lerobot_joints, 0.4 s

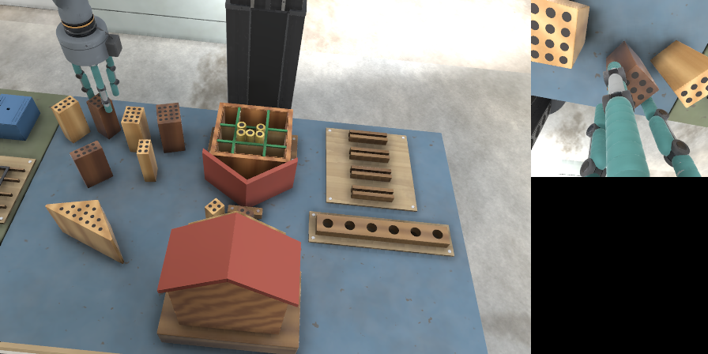R joints 69 -37 54 98 -9 33 -99, 447 -359 907, 0 0 -100, 85 -52 0, 49. Torso joints 873. Base. Camera 1177 45 1666, -58 0 -81, -8 100 6
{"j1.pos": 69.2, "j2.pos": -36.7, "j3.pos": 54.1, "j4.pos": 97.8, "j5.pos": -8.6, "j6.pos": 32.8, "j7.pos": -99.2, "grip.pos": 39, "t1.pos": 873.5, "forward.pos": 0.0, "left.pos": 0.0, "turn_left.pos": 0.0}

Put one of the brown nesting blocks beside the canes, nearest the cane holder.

{"j1.pos": 69.2, "j2.pos": -36.7, "j3.pos": 52.1, "j4.pos": 98.5, "j5.pos": -9.0, "j6.pos": 34.2, "j7.pos": -99.5, "grip.pos": 31, "t1.pos": 873.5, "forward.pos": 0.0, "left.pos": 0.0, "turn_left.pos": 0.0}
